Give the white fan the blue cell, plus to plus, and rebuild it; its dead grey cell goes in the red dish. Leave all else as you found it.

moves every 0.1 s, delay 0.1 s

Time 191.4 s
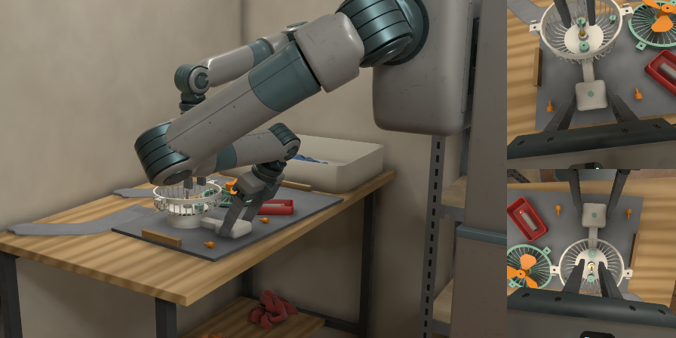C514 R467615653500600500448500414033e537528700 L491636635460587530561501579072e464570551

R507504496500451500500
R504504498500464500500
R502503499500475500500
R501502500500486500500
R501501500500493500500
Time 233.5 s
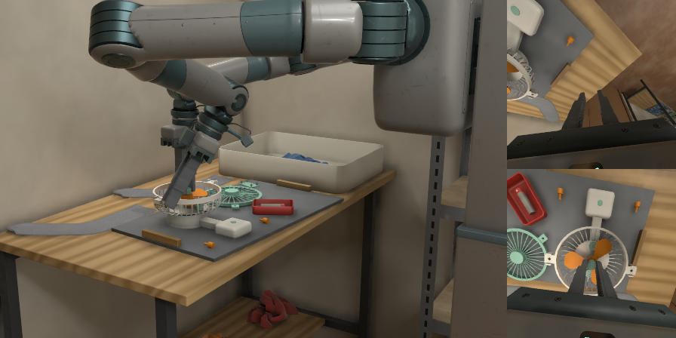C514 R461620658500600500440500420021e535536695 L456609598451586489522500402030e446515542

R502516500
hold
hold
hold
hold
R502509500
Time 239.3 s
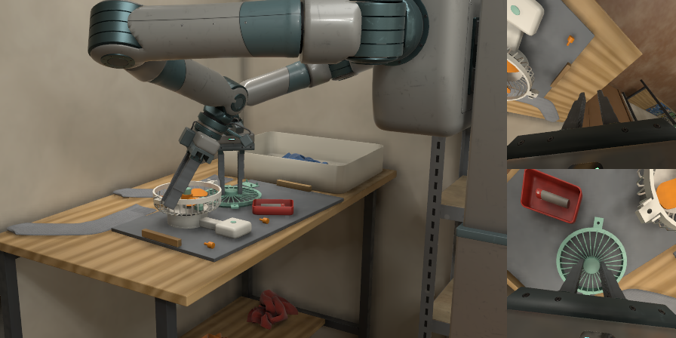C514 R488635707500600500401500487039e568542723 L456609598451586488522499402030e446515542

R501499500500500500490
R501499500500500500490
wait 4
R501490499
R501479499
R501466499500501501500
R501456499500502500500e501476507
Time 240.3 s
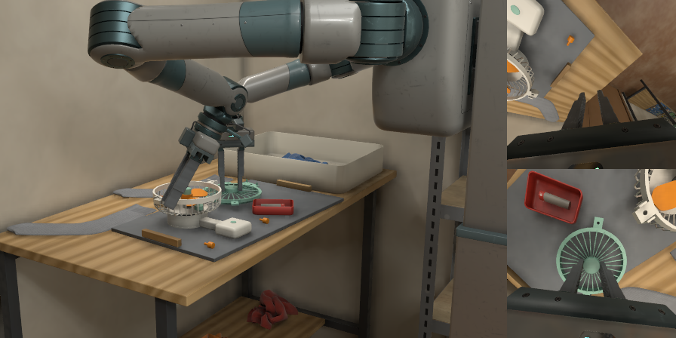C514 R488630707500600500401500487039e568539725 L456609598451586488522499402030e446515542

R501446499500503500500e501470508
R500438499500505500500e499468507
R497437492500508500500e496468504
R493442482500511499500
R484459466500516499500
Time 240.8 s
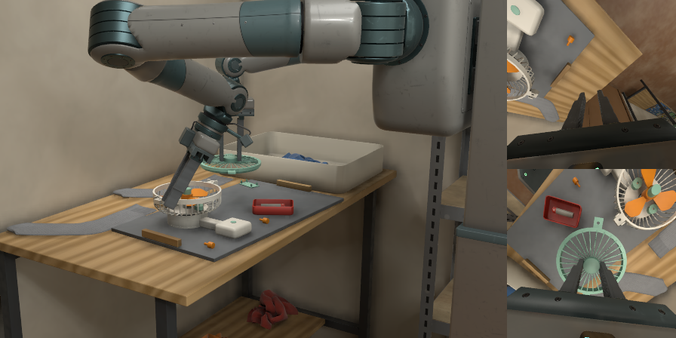C514 R487606705499600500400499496039e569526728 L456609598451586488522499402030e446515542

R477477452500520499500
R472491443500523500500
R470496440500523500500e457501468
R470497439500524501500
R470497439500523501500
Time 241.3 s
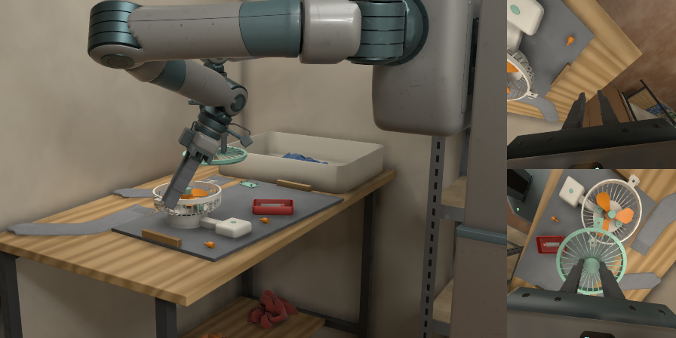C514 R475600683500600500404500528039e553524717 L456609598451586488522499402030e446515542

R471497440500524501500
R472498442500523500500
R476501450499520500500
R481505460499515500500
R489510476500509501500
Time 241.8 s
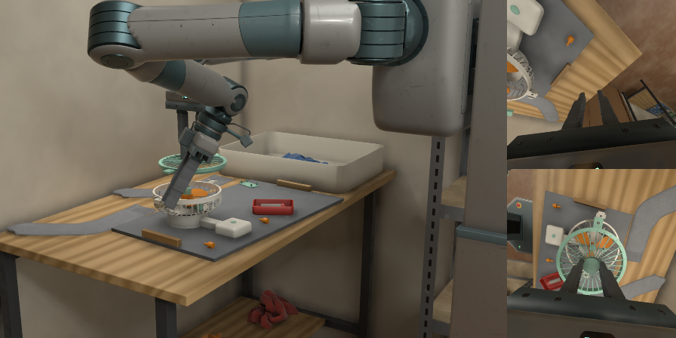C514 R464600662500600500416500554039e539526703 L456609598451586489522499402030e446515542

R495513488500505501500
R500511497
hold
hold
hold
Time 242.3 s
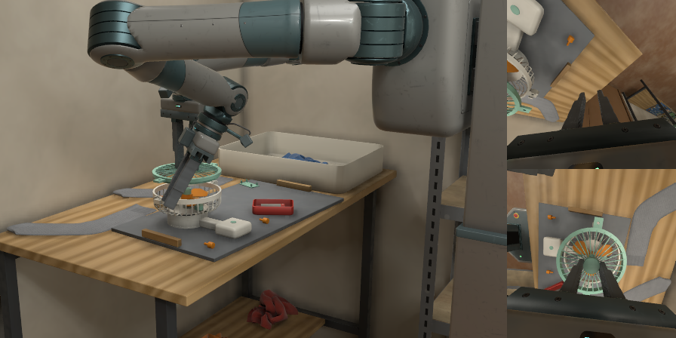C514 R461604657500600500420500560039e536529698 L456609598451586489522499402030e446515542

hold
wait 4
R502499501e499497499
hold
hold
hold
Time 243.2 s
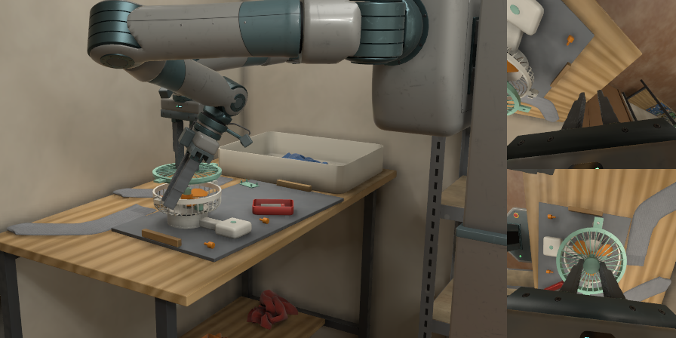C514 R461605657500600500420500560039e536528699 L456609598451586489522499402030e446514542

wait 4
R501506501
R500514502
R501520502
R501521501
R501517501
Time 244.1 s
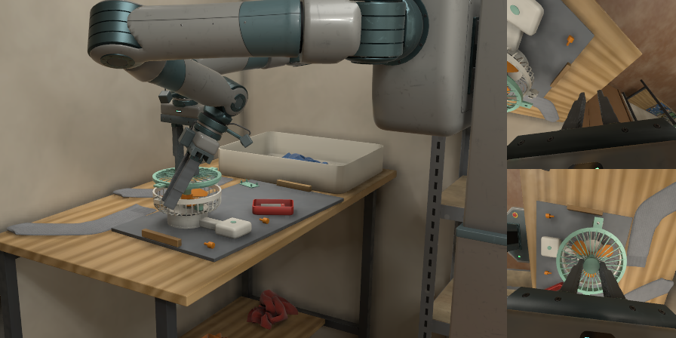C514 R461609658500600500420500560039e536532698 L456609598451586489522499402030e446515542

R501513500
R501510500
R501508500
R502505501
hold
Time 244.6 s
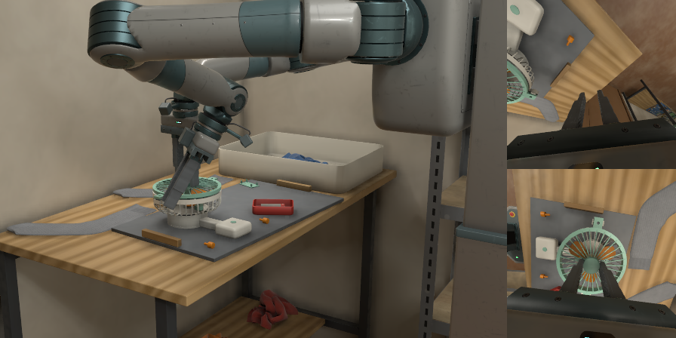C514 R461615658500600500420500560039e536534697 L456609598451586489522500402030e446514542

hold
hold
R501500500500500500520
hold
hold
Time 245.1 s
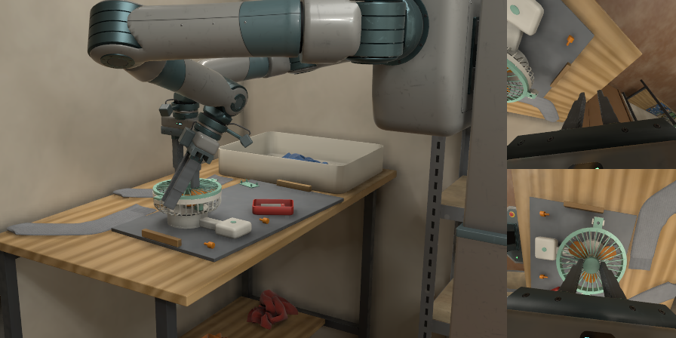C514 R461615658500600500420500560059e536535697 L456609598451586489522499402030e446515542

hold
R502495500
R502487500
R504475502501499500500
R507466505501497500500
R518467513503492498500e507478515
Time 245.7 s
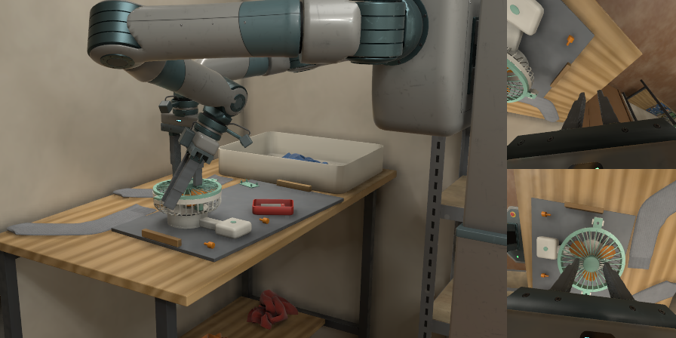C514 R461611658500600501420500559059e537531698 L455609598451586489522499402030e446515542

R534479525506485496500e513481522
R547491534510478494497e521484528
R555501537513472494500e522487528
R556506528517468494500e518490521
R554510513520464494500e508491510
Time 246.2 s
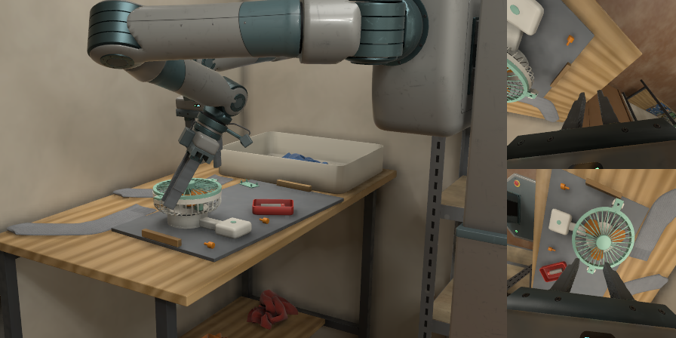C514 R477605670504599514406499535059e545524710 L456609598451586489522499402030e446515542

R549513498523461496500 L504501502500504502500
R544516487524460498500 L510504505500512505500
R540517480525459502484 L518507510499521509500
R538516477524459505500 L526511515499530513500
R537516476523459508494 L531513519501536515500
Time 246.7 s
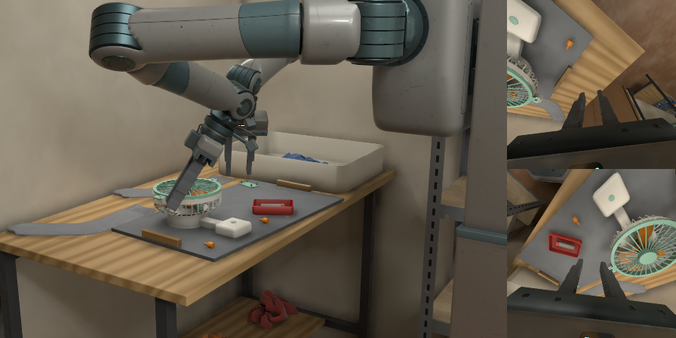C514 R495610668492590543401499483040e543523708 L458610600446584494511500401030e446516545

R536515475522460510500 L535514522503539516500e506530526
R533516474520461512495 L537514522504540516500e507545509
R530517473517464513500 L537515522506539515500e508555490
R522522479513471513500 L532520518507532513500e509560475
R511527488509482510500 L522526513507522511500e512560468
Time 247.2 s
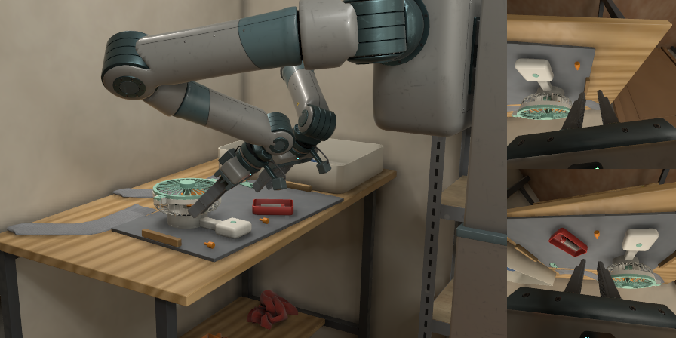C514 R509618658450569552428500431029e534530696 L472617608435569531457499410030e449532553

R502529497506492508500 L512530507506512509500e514555468
R498526502504498505500 L505528504505506507500e514546470
R498519503 L501520501e512532477
R499510501501500501500 L500511500
L500504500501500501500
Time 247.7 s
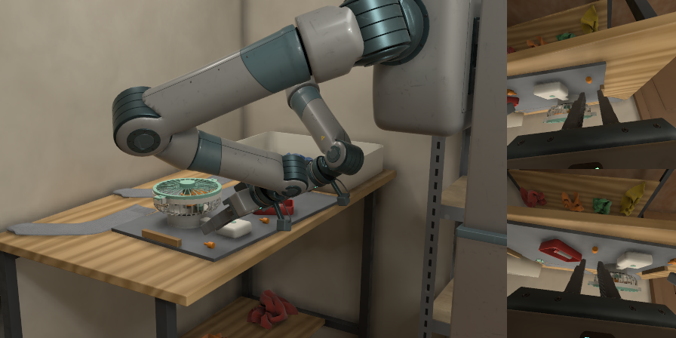C514 R511629656435558549440500420029e533543688 L477628612435558549439499421030e455555540

hold
hold
hold
hold
hold
R499506500500499501500e506508505 L501506501500497500500e506512497
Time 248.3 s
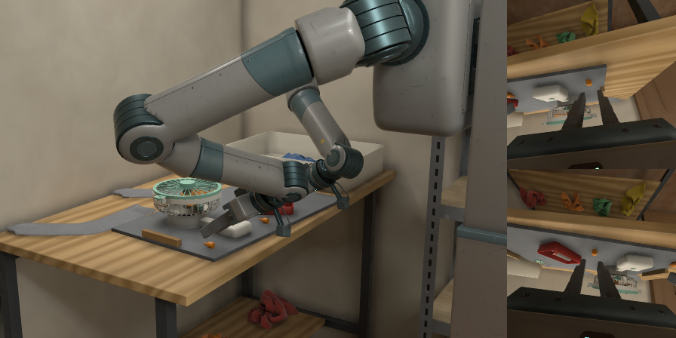C514 R511630655435558549440500420029e533543688 L477629612435557550439500421030e455555540

R497512500e512516509 L501512501500494500500e512524495
R497516500e514520510 L502516501500493500500e513527492
R498515500500499500500e513519508 L502514501e511522492
R500513500e512516507 L501512500e509516491
R501511499e511515506 L501511500e507512490
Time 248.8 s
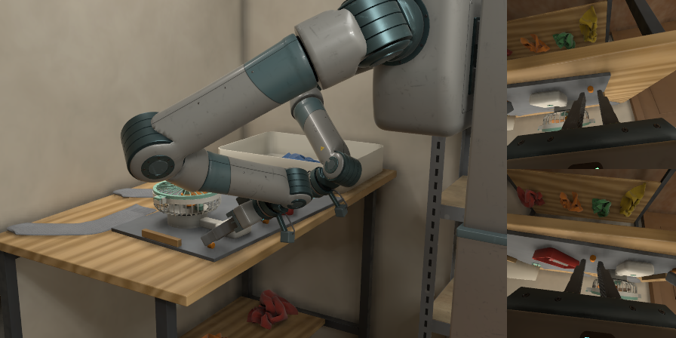C514 R510635656434557549441500419029e538550691 L477635612432558545445500417030e459565537

R501507499e508510505 Le505508492
L501503500
hold
hold
hold
R501501500500500500472 L501499500500500500471
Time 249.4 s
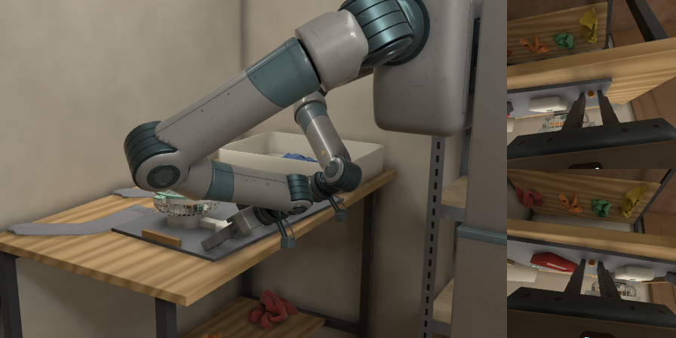C514 R510637655434557549441500419029e540553692 L477637612432557545445500417030e461567535

hold
hold
hold
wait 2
R502491500e505498508 L501490500e500500494
R502482500499500499500e509496515 L501480500499500500500e500499488
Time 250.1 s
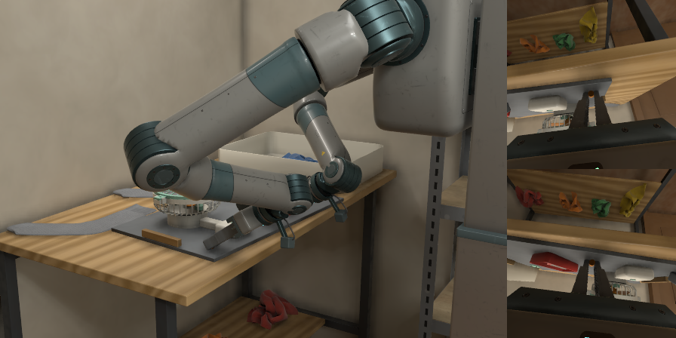C514 R510637655434557549441500419014e540553692 L477637612432557545445500417013e461567535

R504471501497501496500e509486521 L502471497497499497500
R507466502494503492500 L502467495495497492500e488478496
R509464504489507486500 L500465493491493485500e481465503
R509464507484512481500 L497464492488489479500
R504468511480517479500 L493467494487484474500
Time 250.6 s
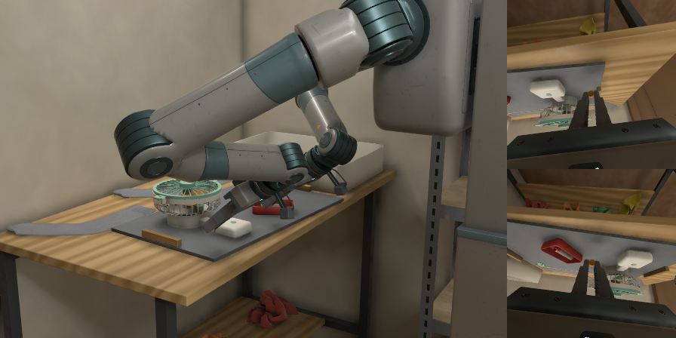C514 R512625656443568546437500422014e543547700 L477625610437568537449500414013e458561532

R495474516477524479500 L485474501488478472500
R486480519476530481500 L478480508490471471500
R479483522474535483500 L473483515492467470500
R474484522472537486500 L472484519495464468500
R472484522469538489500 L471484522499463467500
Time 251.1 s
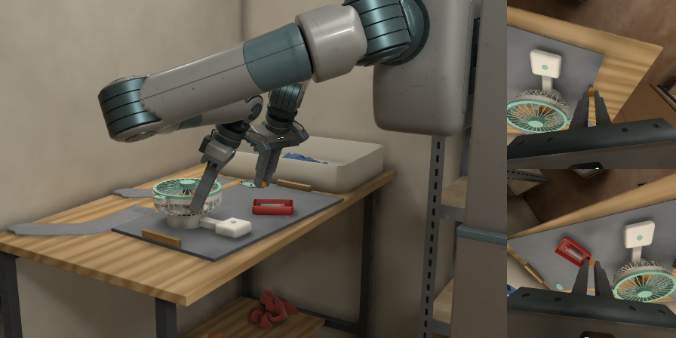C514 R507616664483593533411500454014e552531715 L468615613463593506484500401013e451546535

R470484521468538492500 L472484524503462468500
R468483520468539496500 L471483526507463469500
R465482520468539500500 L470482528510463470500
R463482521469539504500 L469481530513463471500e503510496
R461483521469538507500 L468482531516463472500
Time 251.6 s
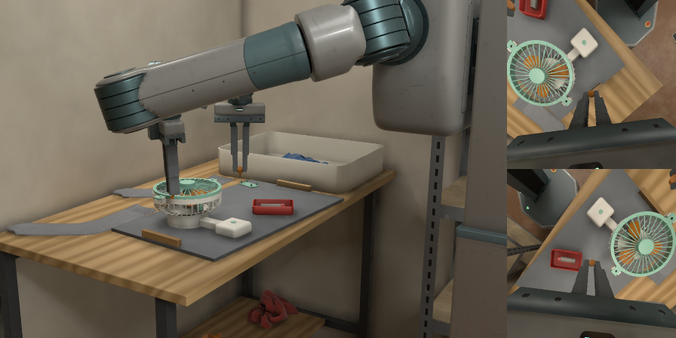C514 R491608674497599485401500515014e567533725 L454608625513599507544500410013e450543535

R461485519470536510500 L471486532519464475500
R464491514472533512500e532525510 L476492530520468478500
R473502505477526512500 L488503524518475483500
R482512497483518511500 L498513518515483487500
R491517495490510507500 L503518510510491493500
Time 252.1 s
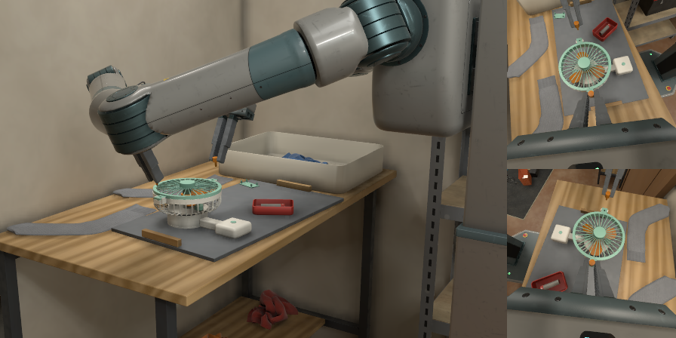C514 R478606679472586458416500555014e578540729 L445605636533586538576500435013e453550531

R497517496 L503517504505496497500
hold
R501505498500500501500
R501501499
hold
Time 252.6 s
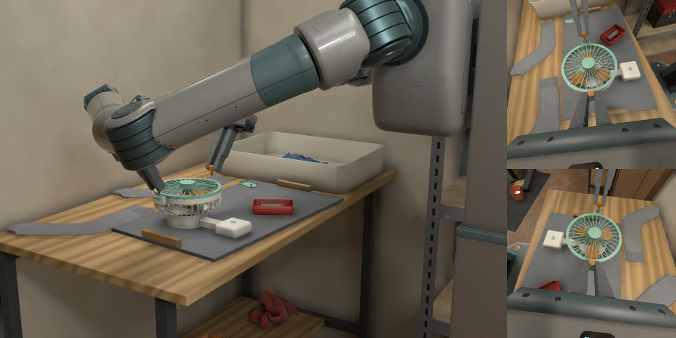C514 R476611678466582454420500560014e582547729 L445610638534582546580500440013e455556528

hold
hold
L501500500
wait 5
R501499499
hold
R500499498
hold
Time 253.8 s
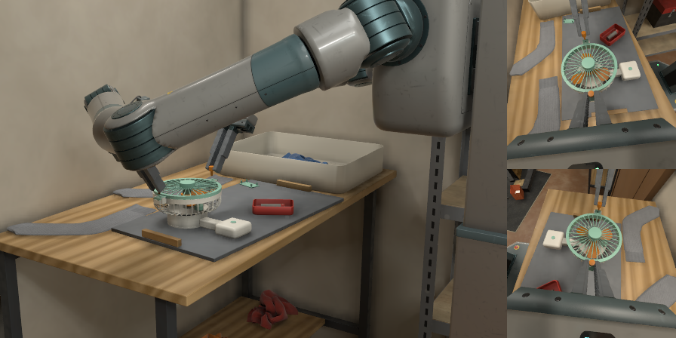C514 R476611678466582454420500560014e582547729 L446611638534582546580500440013e455556528

R501499499
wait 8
R501502500 L502501499
R502505500 L502504499
R502508500 L502506500
R502508500 L502506500
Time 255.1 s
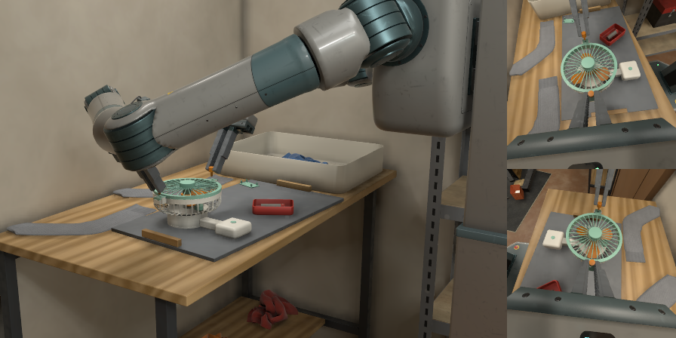C514 R476612678466582454420500560014e582548728 L446612638534582546580500440013e456557528

R501507500 L502505500
R501506500 L501504500
L501503500
hold
hold
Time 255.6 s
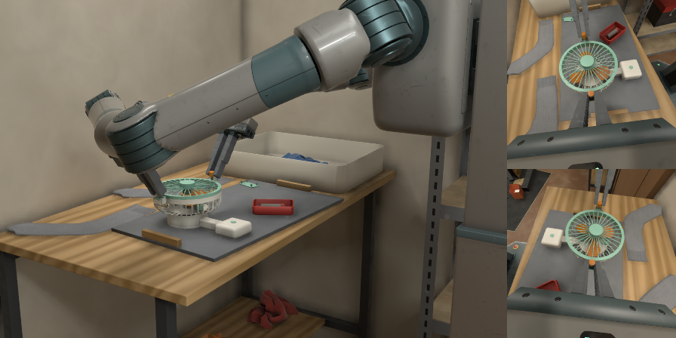C514 R476615678465582454420499560014e582549728 L446614638534582546580500440013e456557528

hold
R501504500 L501502499
R501505500 L501504499
hold
R501504500500500500510 L501503500500500500510
hold
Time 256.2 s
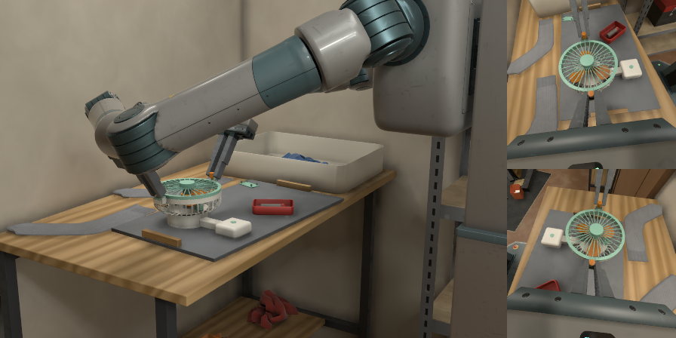C514 R476615678465582454420500560014e582550728 L446614638534582546580500440013e456558528

hold
hold
R501497499501500500500 L502497500
R502492499 L502492499
R501486500 L502487500
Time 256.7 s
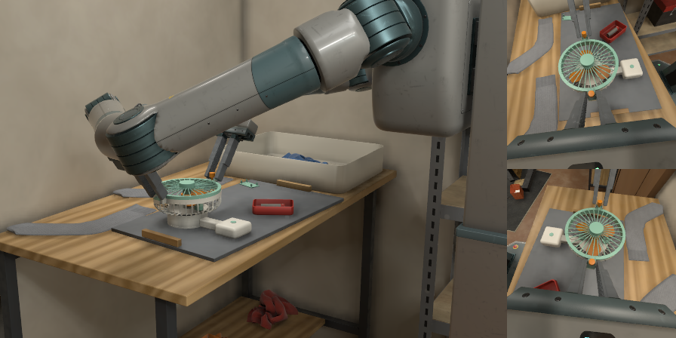C514 R476616678465582454420500560024e582550728 L446615638534582546580500440023e456558528

R500482499 L502482501
R499481497 L502481502
R497484494 L504485505
R496488492 L506490507
R496494493 L506495506
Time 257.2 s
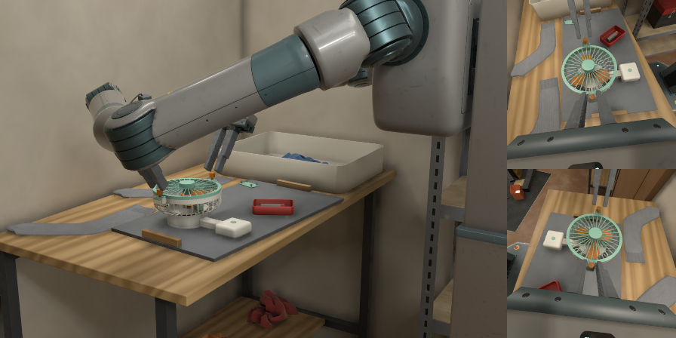C514 R476610677465582454420499560024e582547728 L446609639534582546580500440023e455556528

R498497496
L502499501
L502499500
R501499499500500500477 L502499500500500500477
hold
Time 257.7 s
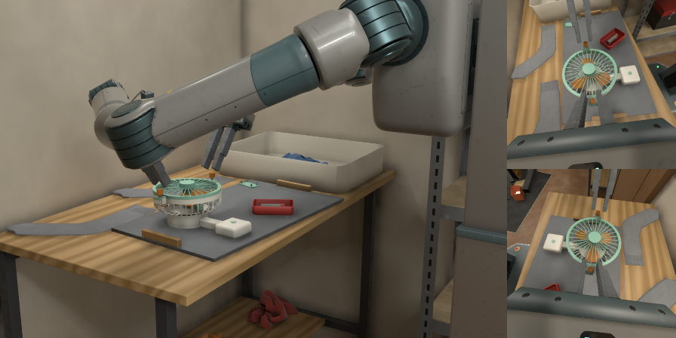C514 R474609675466582454420500560021e580547728 L448608641534582546580500440023e455556530

hold
hold
R501501499 L501501500
R501504499 L501504500
R501508500 L501508499
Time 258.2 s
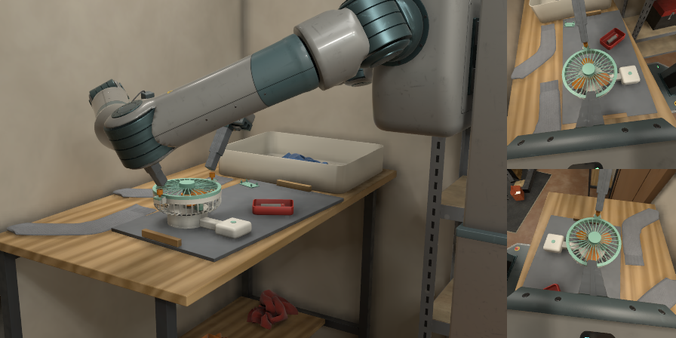C514 R474609675466582454420500560000e580547728 L448608641534582546580500440000e455556530

R501510500 L501510499
R501511500 L501510499
R502513499 L501512499
R502515499 L501514499
R502518500e498505497 L500517499
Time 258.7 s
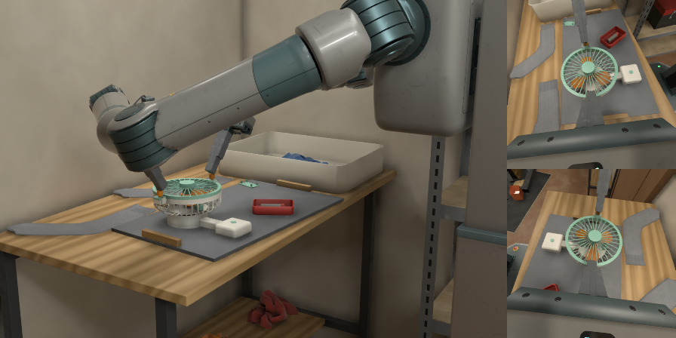C514 R475612675465581454420499560000e580549727 L448611641534582546580501440000e456557530

R501518500 L501516500
hold
hold
hold
R502507500 L501506500
R502499500501500498510 L501498499498500500510
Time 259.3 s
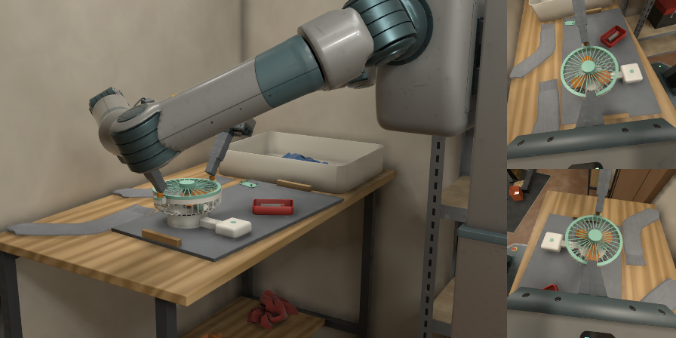C514 R474612675464581453420499560000e580549727 L448612641534581547580501440000e456558530

R504490501502500498507 L501489497497500501507
R508480502503500497520 L501479493497500502525e493484497
R518470507507500495500 L499469482494500505500
R530465511511500492539 L498464470490500508534
R535467515513500491500 L496466464487500510500
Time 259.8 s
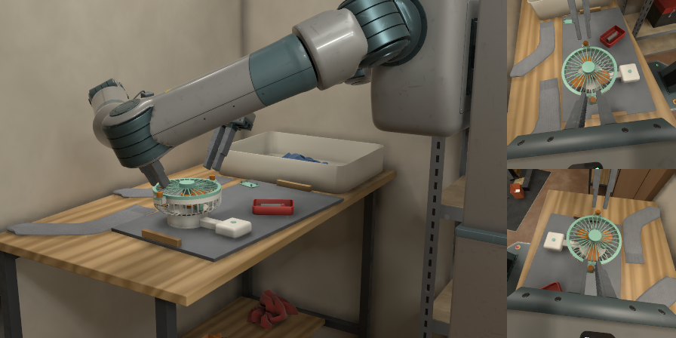C514 R476608677468584456420500560026e581545729 L447607639533584543580500440025e454554529

R533471516513500491507 L496471465487500509507
R527478514510500492500 L496478472489500507500
R519484511508500494500 L496484479492500505500
R512490506 L498490488495500503500
R506495502502500498500
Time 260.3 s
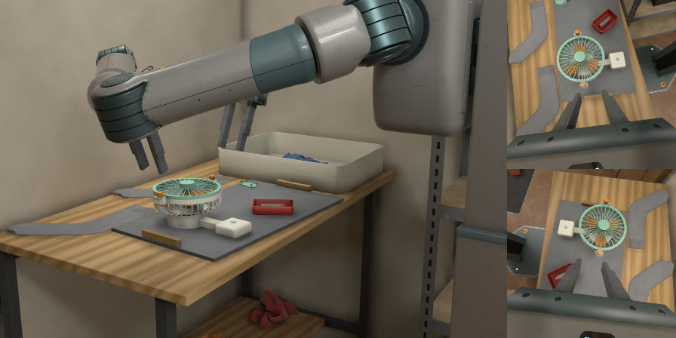C514 R489596682477593471420499560050e583532733 L445596626522593529580500440050e451543524

R503498500 L501498498
hold
hold
hold
hold
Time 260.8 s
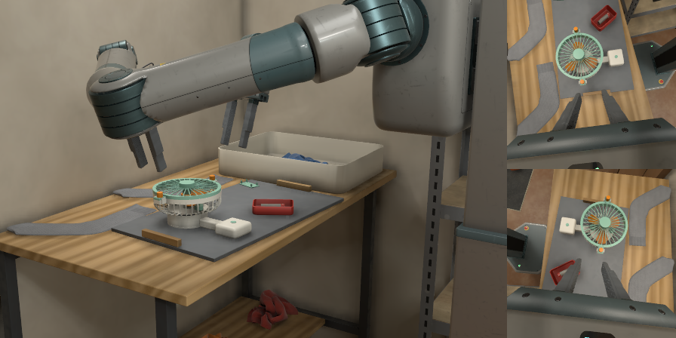C514 R490595683479594473420500560050e583531733 L445595624520594527580500440050e451542523

hold
hold
hold
hold
hold
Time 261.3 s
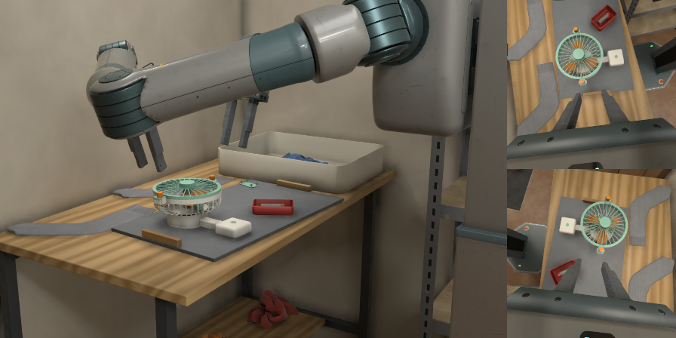C514 R490595683479594473420500560050e583531733 L445595624520594527580500440050e451542523

done
